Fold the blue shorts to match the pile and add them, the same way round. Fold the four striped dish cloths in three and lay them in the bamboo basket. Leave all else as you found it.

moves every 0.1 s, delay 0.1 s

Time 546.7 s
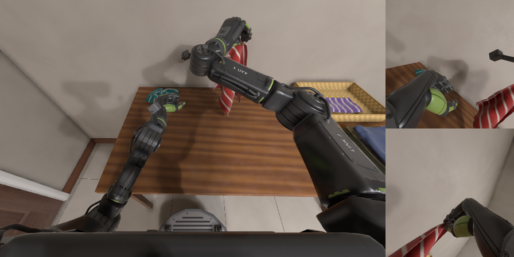C552 R546548388570546554515416552000t515541625i522551626m504550625r488546622l472549609e573563311 L491592357573525564564509424022t515471624i521435625m504434625r487434622l472433609e435626255 E500552

hold
hold
hold
hold
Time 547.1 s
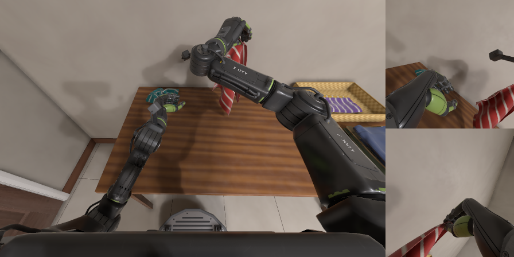C552 R546548388570546554515416552000t515541625i522551626m504550625r488546622l472549609e573563311 L491592357573525564564509424022t515471624i521435625m504434625r487434622l472433609e435626255 E500552

L504500499501499499500e502500501
L509501500501498498500e505500503
L516503503502497498500e512501504
L522504506503497497500e517501505
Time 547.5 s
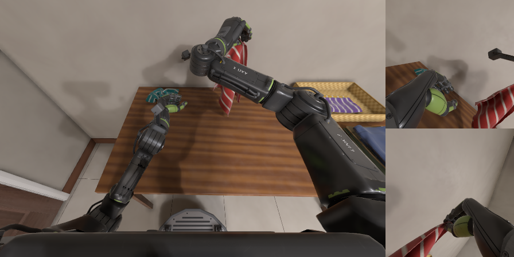C552 R546548389570546554515416552000t515541625i522551626m504550625r488546622l472549609e573563311 L493592357572523566566509425022t515471624i521435625m504434625r487434622l472433609e436626256 E500552

L526505507503496496500e520500506
L526504508503496496500e521499508
L525504510504496496500e521499509
L524504511504495496500e520498511
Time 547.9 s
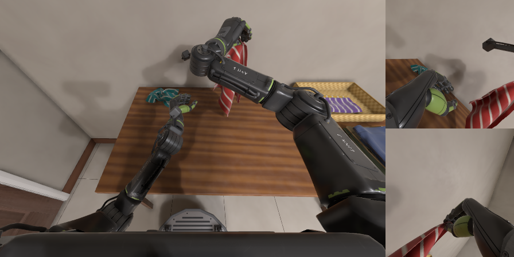C552 R546548388570546554515416552000t515541625i522551626m504550625r488546622l472549609e573563311 L504595361569516571570508430022t515471624i521435625m504434625r487434622l472433609e443626258 E500552

L523503512503495496500e519496513
L522502513503496496500e521495512
L521502514e517493515
L519502515e509490521
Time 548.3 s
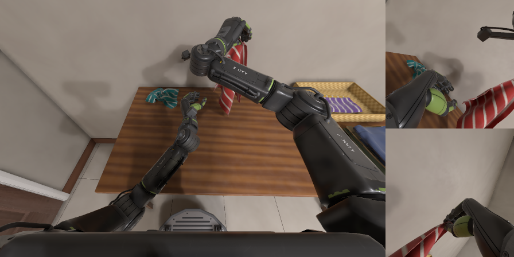C552 R546548388570546554515416552000t515541625i522551626m504550625r488546622l472549609e573563311 L514596367565508575575508434022t515471624i521435625m504434625r487434622l472433609e452625263 E500552

L517501517e505487526
L515500517e504487526
L511499513e502489520
L507499508e501492514
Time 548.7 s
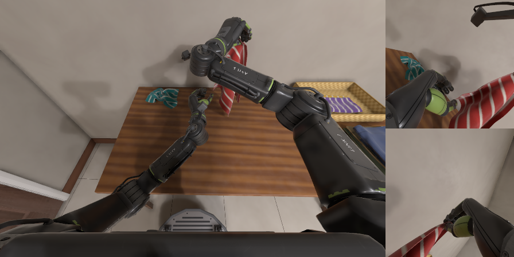C552 R546548388570546554515416552000t515541625i522551626m504550625r488546622l472549609e573563311 L521597375565508576575508435022t515471624i521435625m504434625r487434622l472433609e455620273 E500552

L503499503e500495508
hold
hold
hold
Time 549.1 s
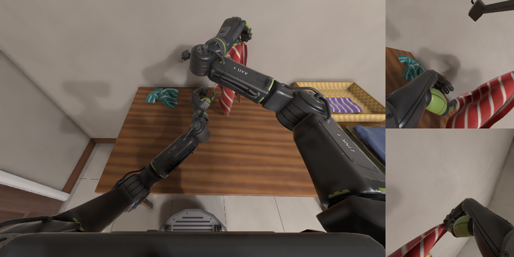C552 R546548388570546554515416552000t515541625i522551626m504550625r488546622l472549609e573563311 L522597376565508576575508434022t515471624i521435625m504434625r487434622l472433609e456618276 E500552

L499499500
hold
hold
hold
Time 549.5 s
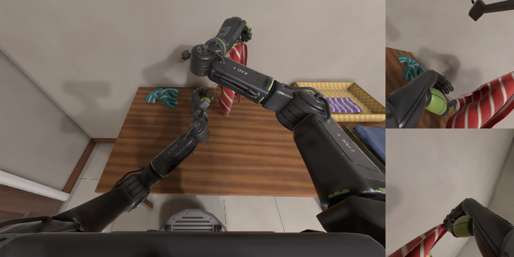C552 R546548388570546554515416552000t515541625i522551626m504550625r488546622l472549609e573563311 L522597377565508576575508434022t515471624i521435625m504434625r487434622l472433609e455618276 E500552

hold
hold
hold
hold
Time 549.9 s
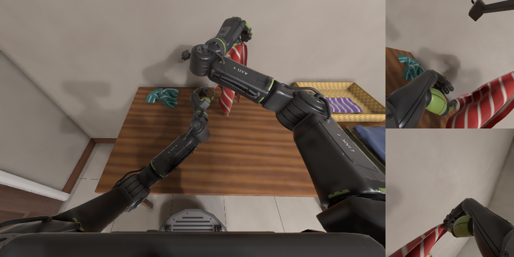C552 R546548388570546554515416552000t515541625i522551626m504550625r488546622l472549609e573563311 L522597377565508576575508434022t515471624i521435625m504434625r487434622l472433609e455618276 E500552

hold
hold
hold
hold
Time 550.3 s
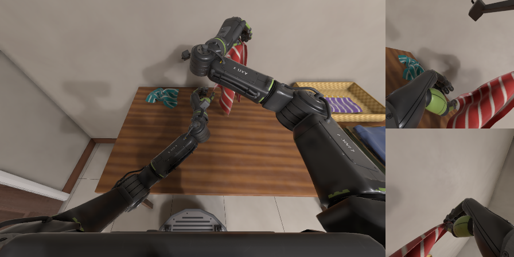C552 R546548388570546554515416552000t515541625i522551626m504550625r488546622l472549609e573563311 L522597377565508576575508434022t515471624i521435625m504434625r487434622l472433609e455618276 E500552

hold
hold
hold
hold
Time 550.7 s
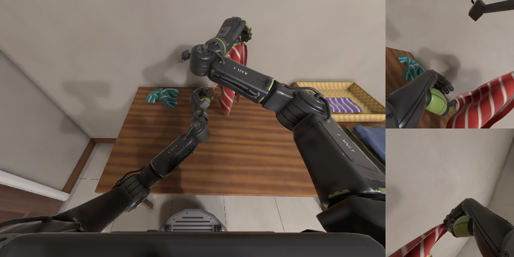C552 R546548388570546554515416552000t515541625i522551626m504550625r488546622l472549609e573563311 L522597377565508575575508434022t515471624i521435625m504434625r487434622l472433609e456618276 E500552

hold
hold
hold
hold
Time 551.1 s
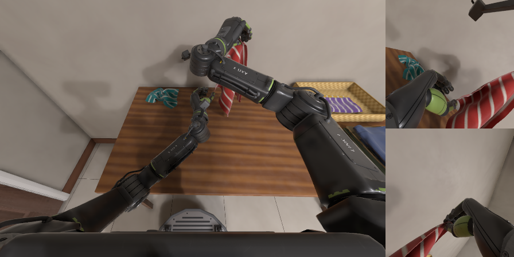C552 R546548388570546554515416552000t515541625i522551626m504550625r488546622l472549609e573563311 L522597377565508575575508434022t515471624i521435625m504434625r487434622l472433609e456618276 E500552

hold
hold
hold
hold
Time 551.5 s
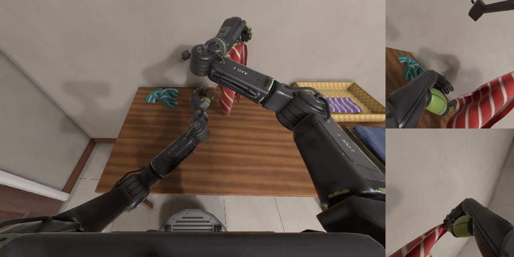C552 R546548388570546554515416552000t515541625i522551626m504550625r488546622l472549609e573563311 L522597377565508575575508434022t515471624i521435625m504434625r487434622l472433609e456618276 E500552

hold
hold
hold
hold
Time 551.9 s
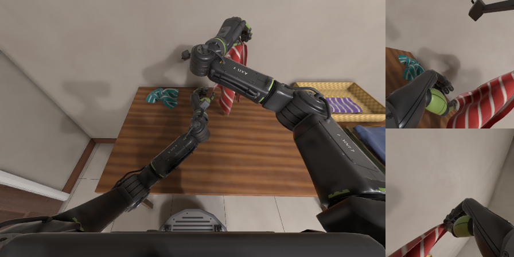C552 R546548388570546554515416552000t515541625i522551626m504550625r488546622l472549609e573563311 L522597377565508576575508434022t515471624i521435625m504434625r487434622l472433609e456618276 E500552

hold
hold
hold
hold
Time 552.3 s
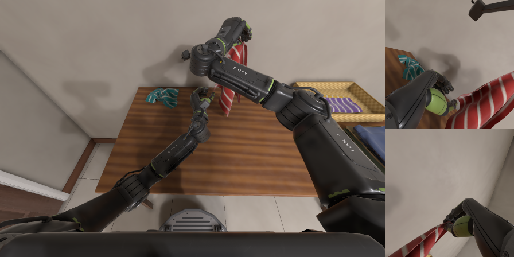C552 R546548388570546554515416552000t515541625i522551626m504550625r488546622l472549609e573563311 L522597377565508576575508434022t515471624i521435625m504434625r487434622l472433609e456618276 E500552

hold
hold
hold
hold
